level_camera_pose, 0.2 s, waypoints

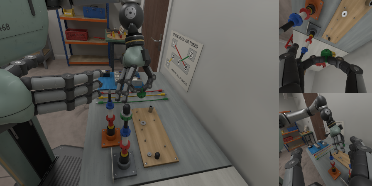R -140 130 248, 38 7 92, 91 12 -39, 126, tips 0 -75 145, 23 74 147, 0 74 147, -23 74 147. L 30 252 380, 21 90 -38, 82 5 57, 2, tips 0 12 128, 23 -79 145, 0 -8 130, -23 -79 145. Base. Camera 503, 5 56 83, 100 -9 0
R465533312538507592591512461126t500500500i500500500m500500500r500500500 L507563345521590462582505557002t500500500i500500500m500500500r500500500 B500500500

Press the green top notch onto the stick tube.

L487553342522590463580505560000t500492495m500513492 B500499500
